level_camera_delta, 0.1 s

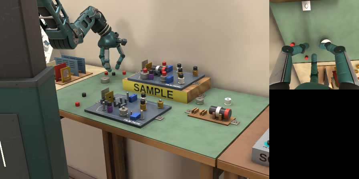R -128 422 1446, 1 100 -2, -95 0 -32, 35, tips 0 -26 152, 22 13 152, -22 13 153. Base. Camera 480, -2 35 94, 100 6 0

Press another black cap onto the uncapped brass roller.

R502507542502485500501t500500500i500501501m500500500 B500500500
